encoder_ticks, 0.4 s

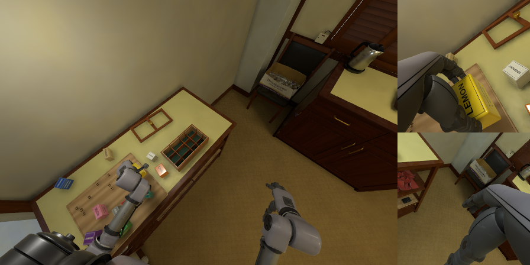R joints -18 0 137 0 -82 0, 350 -270 1103, 0 0 -100, 100 0 0, 96, tips 15 -12 123, 26 105 124, 5 106 125, -16 106 122, -40 102 103. L joints -31 13 122 -25 -82 78, 257 412 1023, 0 0 -100, -36 -93 0, 75, tips 15 -2 125, 25 -92 125, 5 -92 126, -12 -42 57, -27 -39 52. Torso joints 688. Base. Camera 221 22 1783, 44 16 -88, 34 -94 0
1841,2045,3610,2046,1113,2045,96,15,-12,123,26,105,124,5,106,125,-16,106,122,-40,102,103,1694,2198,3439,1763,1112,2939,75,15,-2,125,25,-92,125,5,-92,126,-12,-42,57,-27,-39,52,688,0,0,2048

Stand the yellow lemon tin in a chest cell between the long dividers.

1841,2046,3610,2047,1113,2046,96,15,-12,123,26,105,124,5,106,125,-16,106,122,-40,102,103,1788,2115,3424,1822,1245,2558,60,16,-21,124,24,-84,126,5,-84,125,-12,-42,56,-27,-39,52,688,0,0,2048
